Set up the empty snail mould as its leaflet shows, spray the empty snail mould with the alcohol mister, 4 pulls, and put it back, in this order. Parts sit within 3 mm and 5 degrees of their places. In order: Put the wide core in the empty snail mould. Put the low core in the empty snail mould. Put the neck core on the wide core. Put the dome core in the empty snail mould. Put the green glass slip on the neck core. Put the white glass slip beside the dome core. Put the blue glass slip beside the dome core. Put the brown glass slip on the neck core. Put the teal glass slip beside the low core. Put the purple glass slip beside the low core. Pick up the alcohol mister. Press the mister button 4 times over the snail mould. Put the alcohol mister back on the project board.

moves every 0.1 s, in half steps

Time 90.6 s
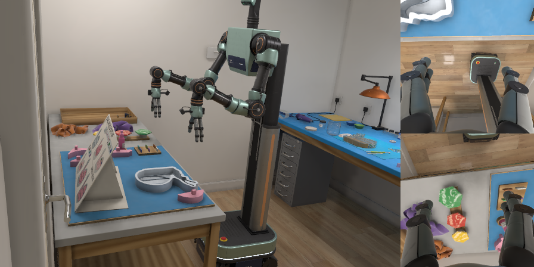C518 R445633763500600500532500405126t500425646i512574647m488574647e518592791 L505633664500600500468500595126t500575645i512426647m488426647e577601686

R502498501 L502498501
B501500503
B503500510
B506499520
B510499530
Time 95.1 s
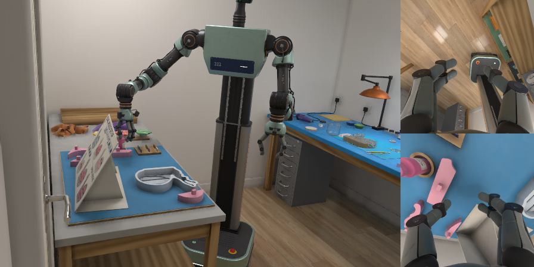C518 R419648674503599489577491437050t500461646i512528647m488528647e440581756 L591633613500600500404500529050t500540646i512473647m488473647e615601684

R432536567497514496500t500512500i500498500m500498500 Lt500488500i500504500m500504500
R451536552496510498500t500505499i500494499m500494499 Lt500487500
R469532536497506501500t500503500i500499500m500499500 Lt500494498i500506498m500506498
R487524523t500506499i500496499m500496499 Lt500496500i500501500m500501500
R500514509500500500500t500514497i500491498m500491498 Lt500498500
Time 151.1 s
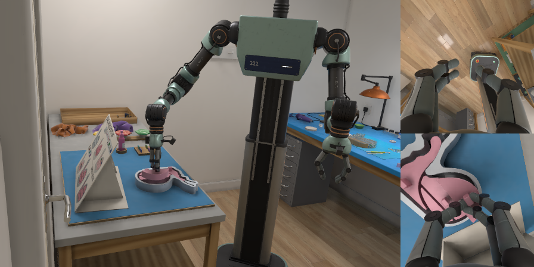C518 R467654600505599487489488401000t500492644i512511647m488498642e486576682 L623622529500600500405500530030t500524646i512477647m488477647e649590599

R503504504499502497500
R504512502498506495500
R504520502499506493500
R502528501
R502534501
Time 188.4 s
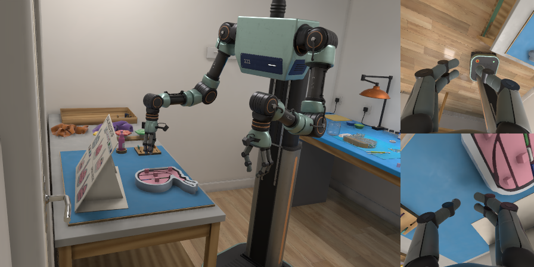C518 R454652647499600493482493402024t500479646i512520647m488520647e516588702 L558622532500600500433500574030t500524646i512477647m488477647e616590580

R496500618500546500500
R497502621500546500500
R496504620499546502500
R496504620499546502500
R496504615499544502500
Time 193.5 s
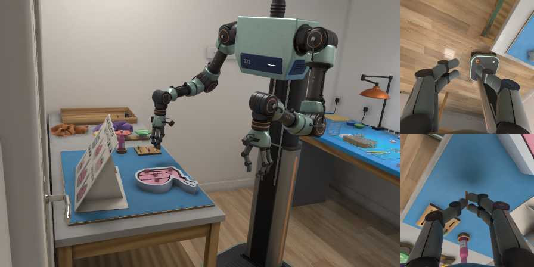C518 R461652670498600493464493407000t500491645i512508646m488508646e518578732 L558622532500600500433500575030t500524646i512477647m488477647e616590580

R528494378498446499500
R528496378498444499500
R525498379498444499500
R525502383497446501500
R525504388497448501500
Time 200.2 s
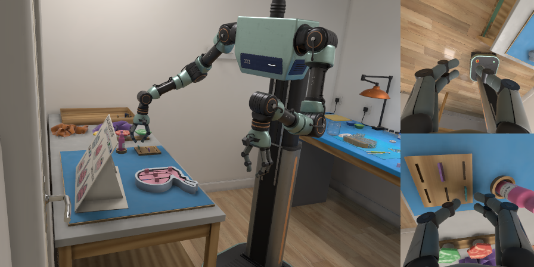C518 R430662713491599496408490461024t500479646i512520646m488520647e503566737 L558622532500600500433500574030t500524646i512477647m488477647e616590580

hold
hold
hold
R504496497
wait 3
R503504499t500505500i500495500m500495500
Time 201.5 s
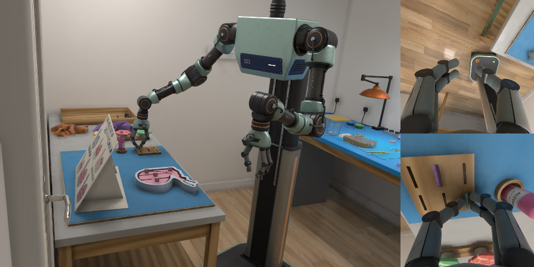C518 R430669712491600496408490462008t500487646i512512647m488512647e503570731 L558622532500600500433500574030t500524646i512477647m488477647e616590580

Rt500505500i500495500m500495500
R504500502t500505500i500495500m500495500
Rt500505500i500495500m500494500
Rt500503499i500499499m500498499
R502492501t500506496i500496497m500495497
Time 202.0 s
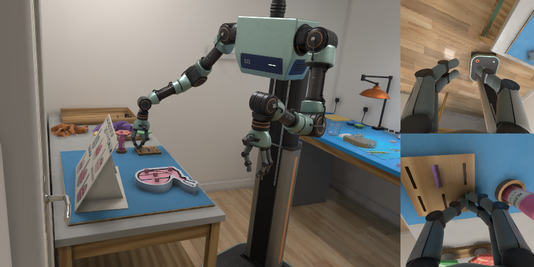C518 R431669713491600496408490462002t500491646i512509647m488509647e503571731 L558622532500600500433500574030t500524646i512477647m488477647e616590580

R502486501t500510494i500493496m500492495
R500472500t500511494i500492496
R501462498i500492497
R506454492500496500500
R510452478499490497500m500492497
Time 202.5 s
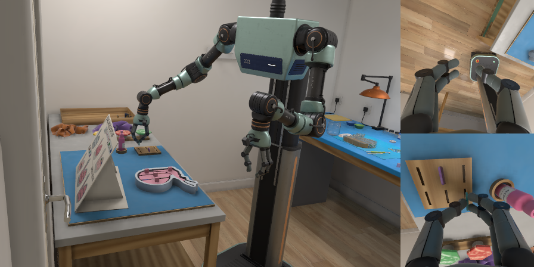C518 R431661711491600496409490460000t500492645i512509646m488508646e503567736 L558622532500600500433500574030t500524646i512477647m488477647e616590580

R516458457499478497500t500510496
R525468434497466496500
R532474411495456497500
R537480396495450497500
R539486390495446497500
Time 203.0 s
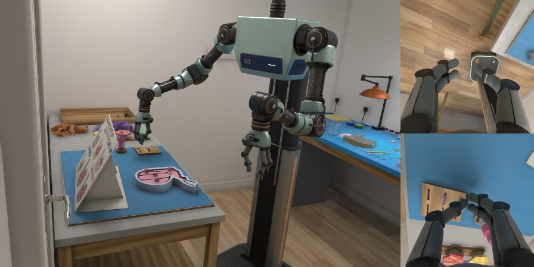C518 R437654692496599491426491433000t500492645i512509646m488508646e504568735 L558622532500600500433500574030t500524646i512477647m488477647e616590580

R539488386492444498500
R538490389491446500500
R539492390491446500500
R540492388491446500500
R541494387488446501500
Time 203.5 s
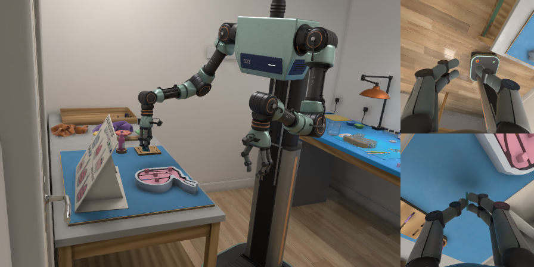C518 R447652661503598483469485406000t500492645i512509646m488508646e509581718 L558622532500600500433500574030t500524646i512477647m488477647e616590580

R540496388488446503500
R540498388487446505500
R539502392488446506500
R537506396488448506500
R533512409488456506500
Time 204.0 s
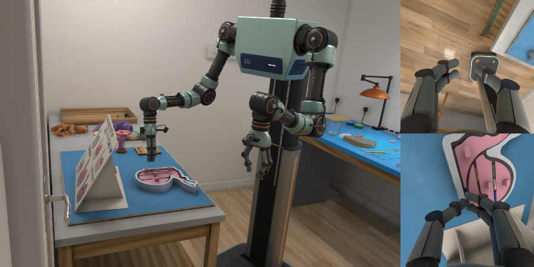C518 R458653628511596474523473407000t500492645i512509646m488508646e514588694 L558622532500600500433500574030t500524646i512477647m488477647e616590580

R524520432488468506500
R517528455492478503500
R510530478496488503500
R505522494
R503514499
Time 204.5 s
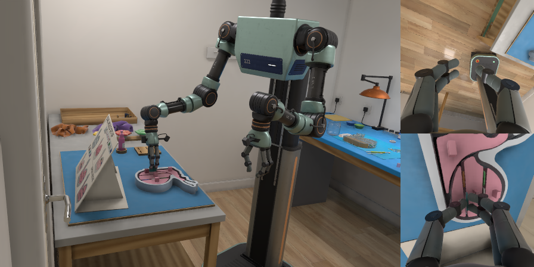C518 R461660619512595472537469412000t500492645i512509646m488508646e516588684 L558622532500600500433500574030t500524646i512477647m488477647e616590580

hold
R499500502
hold
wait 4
R503498504
hold
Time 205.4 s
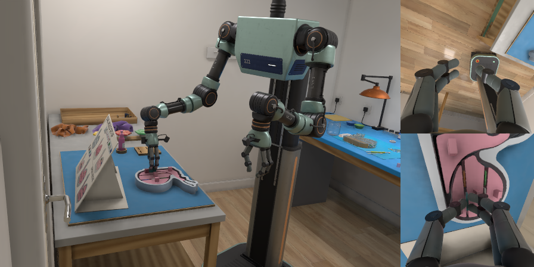C518 R461661620512595472536469412000t500492645i512509646m488508646e516588684 L558622532500600500433500574030t500524646i512477647m488477647e616590580

hold
hold
R500502500500498500500
R500504500500496500500
R500508500501496503500
R500510500501496503500
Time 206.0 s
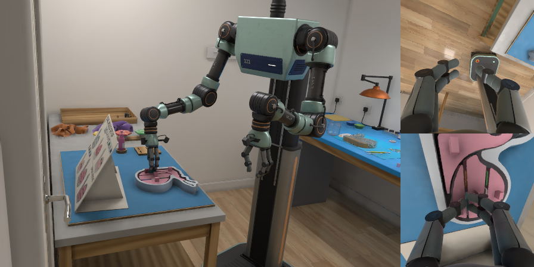C518 R461662619512595472538470413000t500492645i512509646m488508646e515588684 L558622532500600500433500574030t500524646i512477647m488477647e616590580

R500510500
R500508500
R502504501
hold
hold
hold
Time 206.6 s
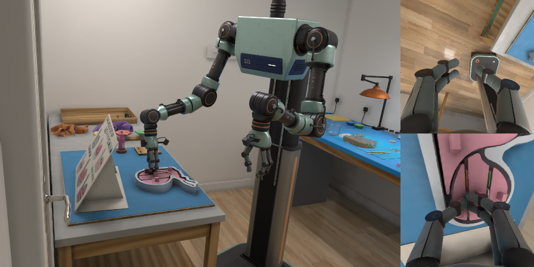C518 R461664619512595473539470413000t500492645i512509646m488508646e515588683 L558622532500600500433500574030t500524646i512477647m488477647e616590580

hold
R502500501t500505498i500496499m500496499
R504500502t500500499i500499500m500499500
Rt500498500i500501500m500501500
Rt500497500i500503500m500503500
R502496501t500497500i500504500m500504500
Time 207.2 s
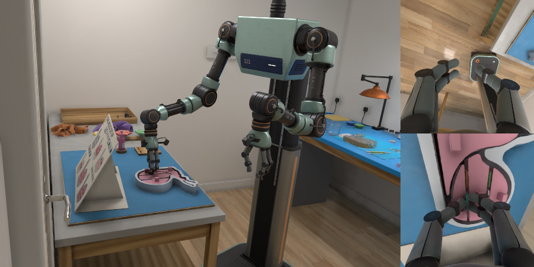C518 R461664619512595473539470413003t500489646i512510646m488509647e515588683 L558622532500600500433500574030t500524646i512477647m488477647e616590580

R502492501t500492500i500508500m500508500
R502488501t500491500i500508500m500509500
R501484503
R501474503i500504500
R500466504500502500500
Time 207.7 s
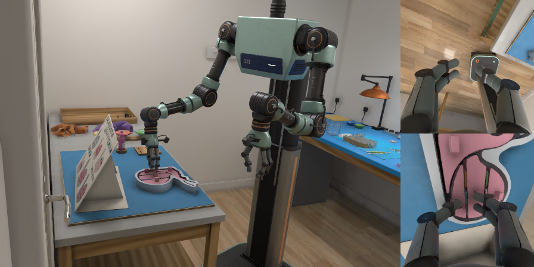C518 R461661619512595473539470413023t500480646i512519646m488519647e515588684 L558622532500600500433500574030t500524646i512477647m488477647e616590580

R498460517503508499500
R495460533505516498500
R491470560507530495500
R485480582510542494500
R485488597512550494500
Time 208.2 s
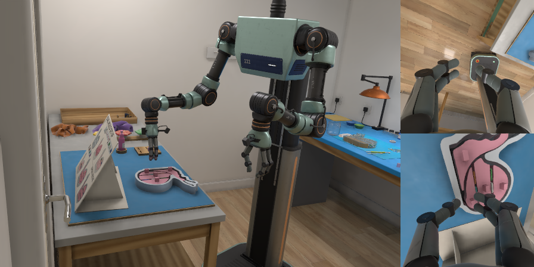C518 R459653629510596475523474406024t500479646i512520646m488520647e515589695 L558622532500600500433500575030t500524646i512477647m488477647e616590580

R482494607513556495500
R481498609511556496500
R480498610511556496500
R484500608510556498500
R483504609510558498500
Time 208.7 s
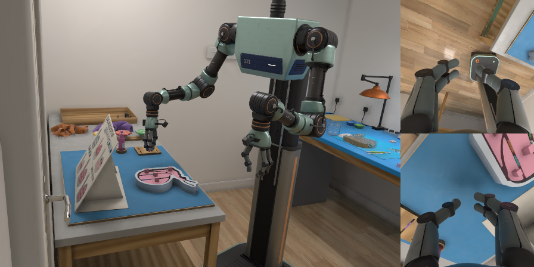C518 R453652661502599483467485407024t500479646i512520646m488520647e513582721 L558622532500600500433500574030t500524646i512477647m488477647e616590580

R483506609509560500500
R482506607508558502500
R482508607506556501500
R483510605506556501500
R485516601505554503500
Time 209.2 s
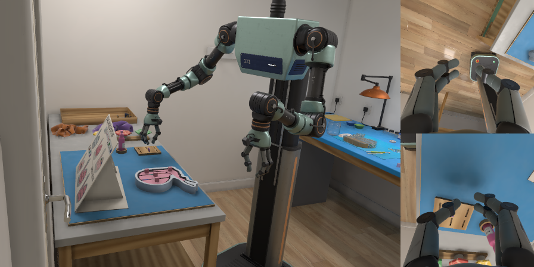C518 R448655691495600492423491437024t500479646i512520646m488520647e510567741 L558622532500600500433500574030t500524646i512477647m488477647e616590580

R487520587505546504500
R490524566503536504500
R495522542501522503500
R499518520501510503500
R502514505502504501500
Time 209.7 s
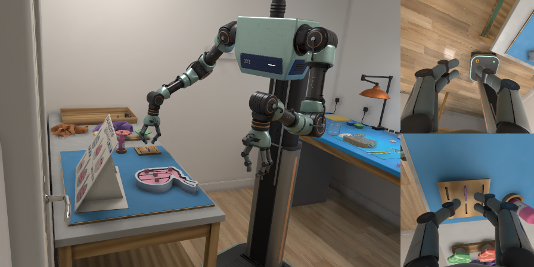C518 R446660706491599496409490461024t500479646i512520646m488520647e510563745 L558622532500600500433500574030t500524646i512477647m488477647e616590580

R503506499
hold
hold
hold
hold
R503504499t500505500i500495500m500495500
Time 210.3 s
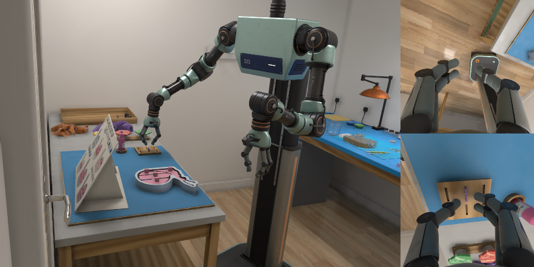C518 R446662706491600496408490462024t500479646i512520646m488520647e511564744 L558622532500600500433500574030t500524646i512477647m488477647e616590580

R503512499
R503522499t500505500m500495500
R503528499t500505500i500495500m500494500
R503526499t500505500i500495500m500494500
R503516499500500500500t500505500i500495500m500494500
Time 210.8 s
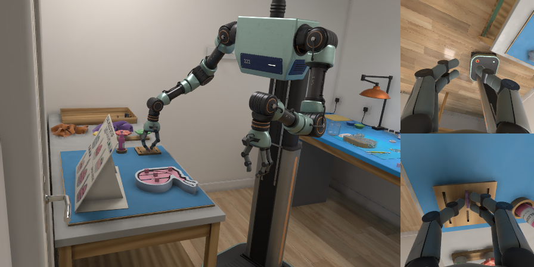C518 R446669706491600496408490462007t500488646i512512647m488511647e512570739 L558622532500600500433500574030t500524646i512477647m488477647e616590580

Rt500505500i500495500m500494500
R502500501t500505500i500495500m500494500
Rt500501500i500495500m500499500
Rt500503498i500499499m500497498
R502492501t500507497i500496498m500494497
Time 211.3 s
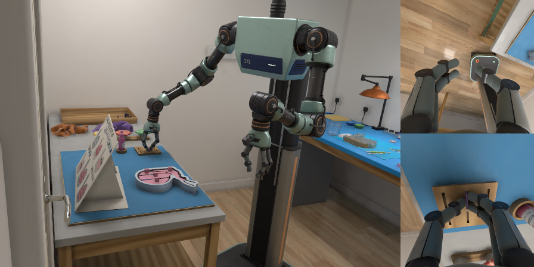C518 R446669706491600496408490462002t500490646i512509647m488508647e512570738 L558622532500600500433500574030t500524646i512477647m488477647e616590580

R502486501t500511495i500494497m500491496
R502474501t500512495i500492497m500491496
R503464499t500511495
R503456493500496500500m500491496
R504452482502490501500
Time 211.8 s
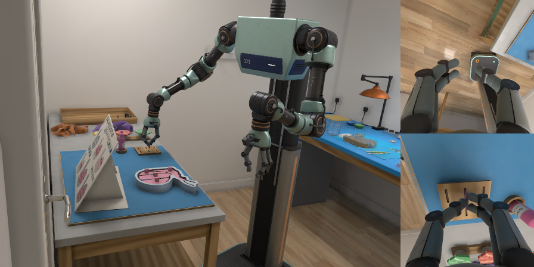C518 R446661705491600496409490460000t500491645i512509647m488508647e511565743 L558622532500600500433500574030t500524646i512477647m488477647e616590580

R507458459504480500500i500492496
R507466435506470501500
R508474409507458499500
R512480392510450498500
R514484383512446499500
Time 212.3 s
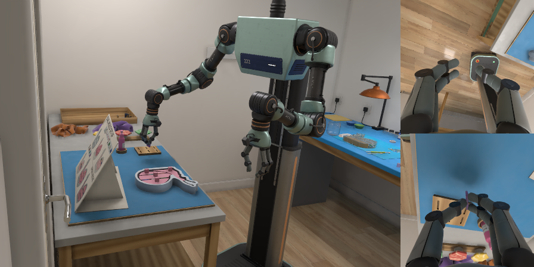C518 R447654686492600500426494433000t500491645i512509646m488508647e511573734 L558622532500600500433500574030t500524646i512477647m488477647e616590580

R514488387512446499500
R513490384510446498500
R513492384510444498500
R514494383511444496500
R513494384509444495500
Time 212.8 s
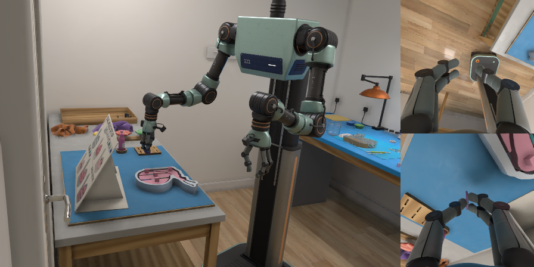C518 R450652655493600506468503405000t500491645i512509646m488508647e516588702 L558622532500600500433500575030t500524646i512477647m488477647e616590580

R512496382509444495500
R513500386510446494500
R513502386510444494500
R513504389509446495500
R511512408506456496500
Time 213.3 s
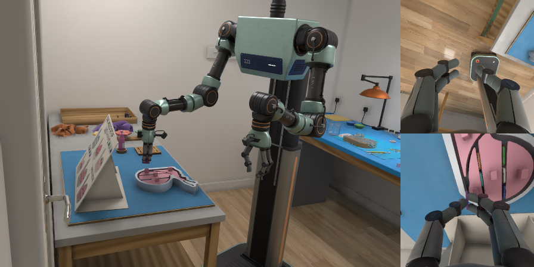C518 R453653620494599512524513404000t500491645i512509646m488508647e516585669 L558622532500600500433500574030t500524646i512477647m488477647e616590580

R508520433504466495500
R505526458502478496500
R503528479501490498500
R503524495500496500500
R502514501
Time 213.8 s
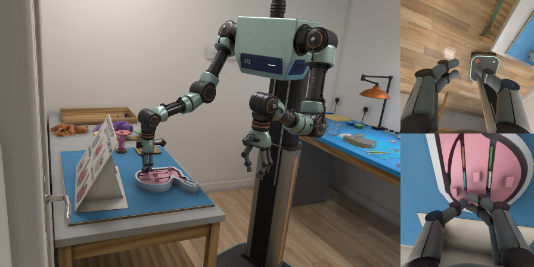C518 R454660612495599514538514409000t500491645i512509646m488508647e512580658 L558622532500600500433500574030t500524646i512477647m488477647e616590580

hold
hold
hold
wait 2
R501502503500498500500
R499504502
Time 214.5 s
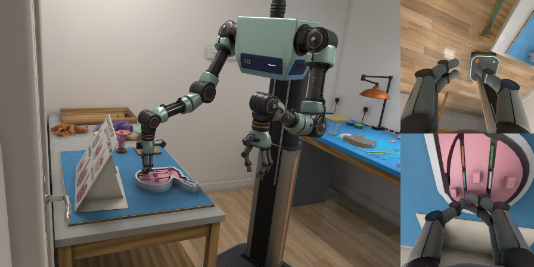C518 R454661612495599513539514409000t500491645i512509646m488508647e512579658 L558622532500600500433500574030t500524646i512477647m488477647e616590580

R498506504502496501500
R498510504
R500510504502498501500
R500506504
R501502503
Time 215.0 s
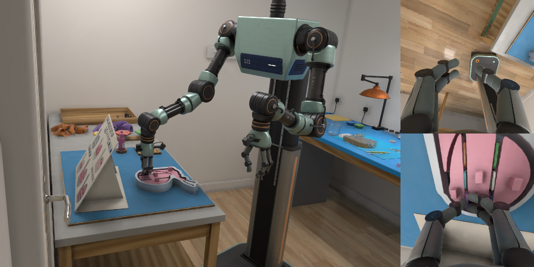C518 R453664612494599515541516410000t500491645i512509646m488508647e510578656 L558622532500600500433500574030t500524646i512477647m488477647e616590580

hold
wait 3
R501500503t500505498i500496499m500495499
Rt500499500i500499500m500499500
R499500502t500498500i500501500m500501500
R499498502t500498500i500503500m500503500
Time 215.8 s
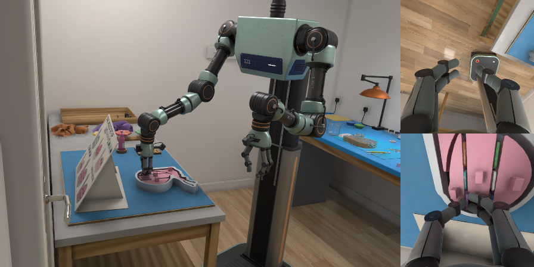C518 R453664612494599515541516410003t500489646i512509647m488508647e510578656 L558622532500600500433500574030t500524646i512477647m488477647e616590580

R501494503t500497499i500504499m500504499
R503492504t500492500i500508500m500509500
R503488504t500485500i500516500m500516500
R502482501t500479500i500522501m500522500
R504472502t500477500i500523501m500523500
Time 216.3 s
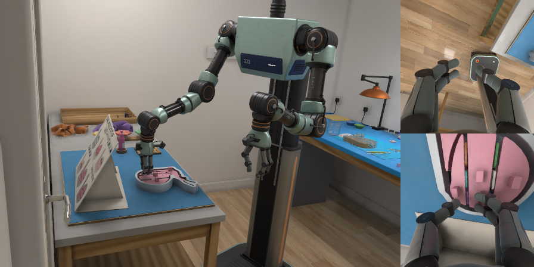C518 R453662612494599515540516410026t500478646i512521646m488520647e511579657 L558622532500600500433500574030t500524646i512477647m488477647e616590580

R505462504499502502500i500515500
R513452515496510503500
R523444526494522504500t500497500
R536444541492534507500
R546446553489542510500
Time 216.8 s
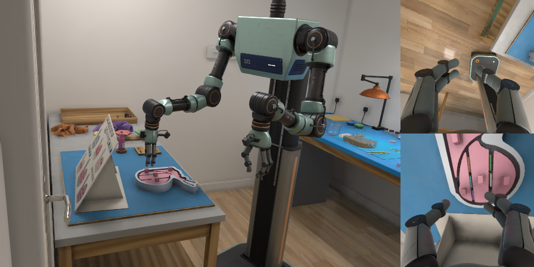C518 R457649617492599511526513404064t500459646i512539647m488540647e520586666 L558622532500600500433500574030t500524646i512477647m488477647e616590580

R555448562487550509500
R562448570484558510500
R566452574482562509500
R564456575481560507500
R564458575480562506500
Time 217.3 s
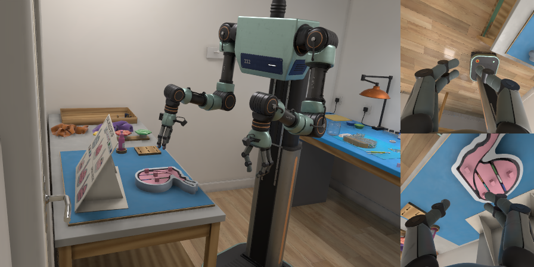C518 R474636635486599501474497404064t500459646i512540647m488540647e540593686 L559622532500600500433500574030t500524646i512477647m488477647e616590580

R563464572480560504500
R559470566483554503500
R551476556484548501500
R537484542488536501500
R523490526493522501500
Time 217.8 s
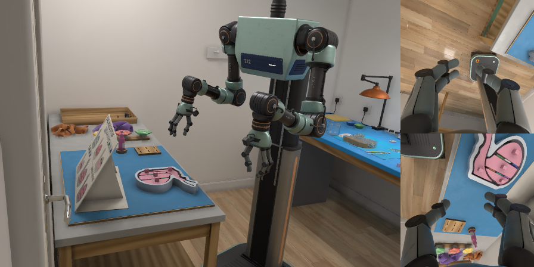C518 R488628651481598493434482428064t500459646i512540647m488540647e555590708 L559622532500600500433500574030t500524646i512477647m488477647e616590580

R511494514496510500500
hold
hold
R502500501
hold
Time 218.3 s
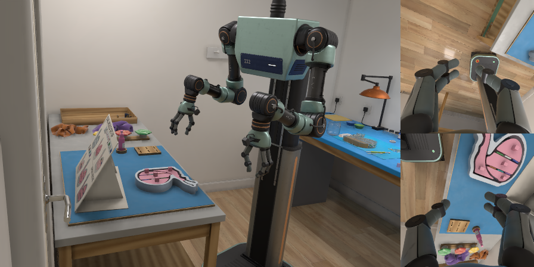C518 R489628652481598492430480431064t500459646i512540647m488540647e556589711 L558622532500600500433500574030t500524646i512477647m488477647e616590580

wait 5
L501498503
hold
L499498502
L499498502
hold
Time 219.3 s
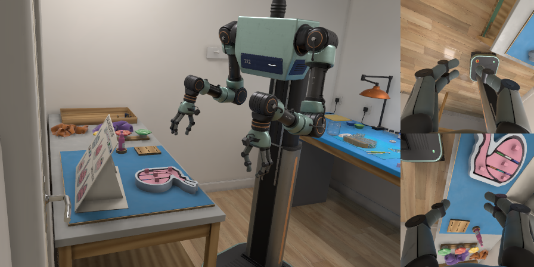C518 R489628652481598492430480431064t500459646i512540647m488540647e556589711 L558622532500600500433500574030t500524646i512477647m488477647e616590580

hold
B498496500
B493488500
B488478501
B483469501
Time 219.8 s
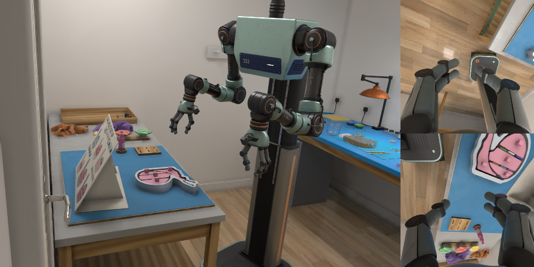C518 R488628658481598492431481431064t500459646i512540647m488540647e555589717 L557622538500600501433499574030t500524646i512477647m488477647e615590585

B478461501
B474454501
B471448502
B470446502
B468443501
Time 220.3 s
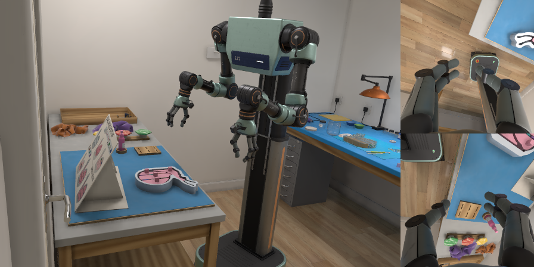C518 R481628689481598491431480430064t500459646i512540647m488540647e548589745 L551622569500600500433500574030t500524646i512477647m488477647e609590614

B468442501
B468443502
B471448502
B472451501
L504500497 B476457501
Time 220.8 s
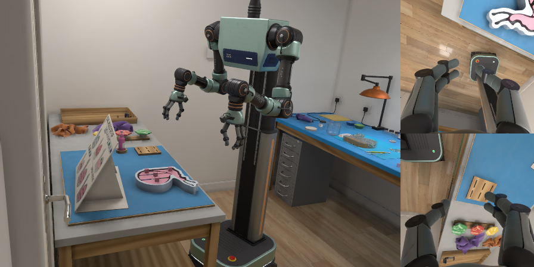C518 R473628721481598491431480430064t500459646i512540647m488540647e540589778 L543622602500600500432500574030t500524646i512477647m488477647e601590647

B481465501
B486474501
B491484500
B496493500
hold
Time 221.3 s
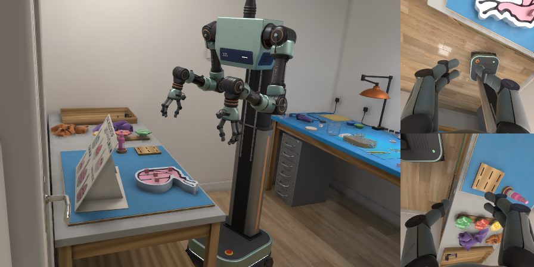C518 R470628732481598491431480430064t500459646i512540647m488540647e536589791 L541621613500600500432500574030t500524646i512477647m488477647e598590661

hold
hold
hold
hold
hold
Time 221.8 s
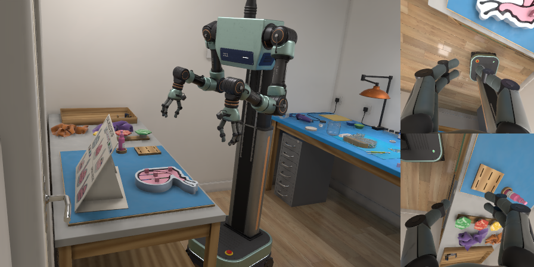C518 R471628731481598491431480430064t500459646i512540647m488540647e536589791 L541622612500600500432500574030t500524646i512477647m488477647e598590661

hold
hold
hold
R502506501e500508500 L502506501e500508500
R501520503e500522500 L501520503e500522500
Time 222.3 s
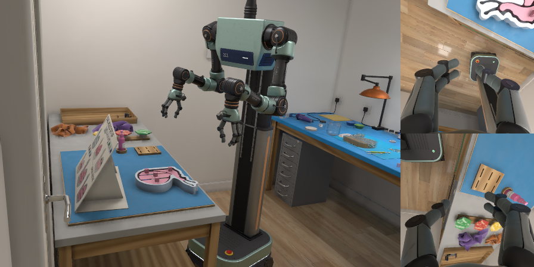C518 R471628731481598491431480430064t500459646i512540647m488540647e536589791 L541622612500600500432500574030t500524646i512477647m488477647e598590661

R501536503e500536500 L501536503e500536500
R501546503e502540501 L501546503e501542503
R502550501e502542501 L502548501e501542503
R502544501e503540499 L502544501e499542502
R502540501e500540500 L502540501e500540500
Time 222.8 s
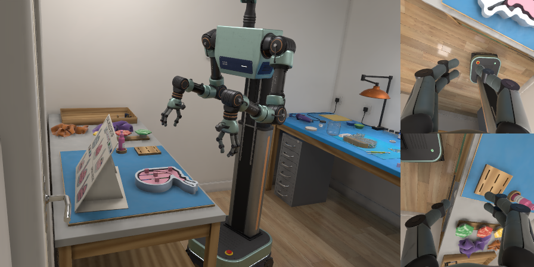C518 R471642731481598491431480430064t500459646i512540647m488540647e537600791 L541636612500600500432500574030t500524646i512477647m488477647e598601661

R501538503e500540500 L501536503e500540500
R501538503e500542500 L501536503e500540500
R501532503e498542499 L501532503e499540497
R502522501e496540498 L502522501e498536495
L502508501
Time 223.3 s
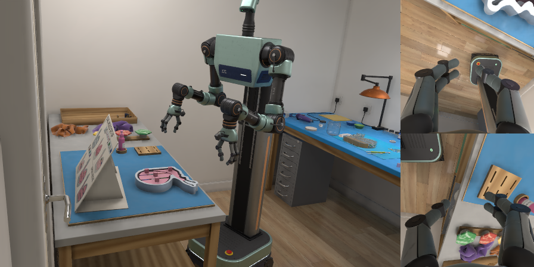C518 R471650731481598491431480430064t500459646i512540647m488540647e536611791 L541644612500600500432500574030t500524646i512477647m488477647e598612661

hold
hold
hold
hold
R489498499494504499500
R475494497488508497500
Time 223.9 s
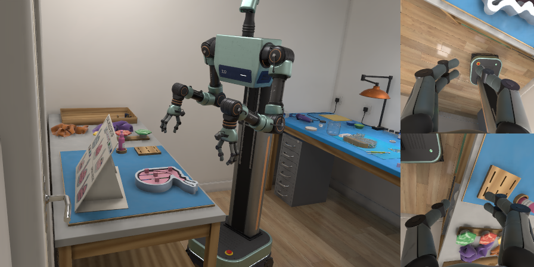C518 R470650731481598490431479431064t500459646i512540647m488540647e534611793 L541644612500600500432500574030t500524646i512477647m488477647e598612661

R458490495481510493500
R444488493474514490500
R435490493468518487500
R427488491463522484500
R423488490462522482500
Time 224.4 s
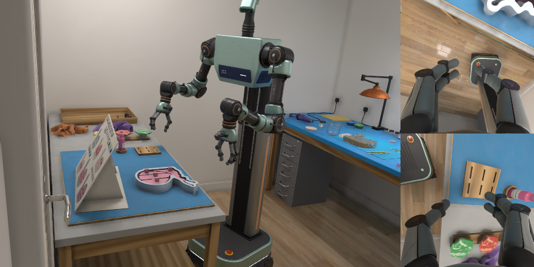C518 R454648729487594469419472448064t500459646i512540647m488540647e503599815 L541644612500600500432500574030t500524646i512477647m488477647e598612661

R416490486459524478500
R406492484455526474500
R397494484454526471500
R397498484456524472500
R399502485457522470500
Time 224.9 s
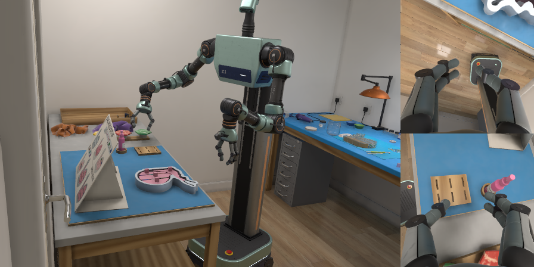C518 R429646724498577437405480478064t500459646i512540647m488540647e484588818 L541644612500600500432500574030t500524646i512477647m488477647e598612661

R408506484459520469500
R422512478465516472500
R440520473473512478500
R462524473483508485500
R485524475492504494500
